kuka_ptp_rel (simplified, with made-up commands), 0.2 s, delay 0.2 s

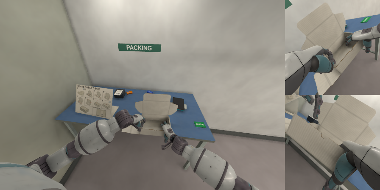R joints 43 37 -69 102 -9 -40 64, 656 -16 791, 37 15 -92, 84 37 40, 119, tips 21 -14 151, 30 130 153, 6 130 155. L joints 23 42 -30 125 23 -78 36, 555 188 912, 2 1 -100, -99 16 -1, 0, tips 44 -96 117, 40 -137 150, 8 -50 80. Torso joints 555. Base. Head 17 36. Camera 129 25 1551, 78 23 -58, 29 -96 0

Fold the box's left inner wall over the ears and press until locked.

R: GRIP(109.2)
L: PTP_REL {A1 -4.96, A2 -0.79, A3 1.82, A4 1.50, A5 -9.94, A6 2.38, A7 5.90}
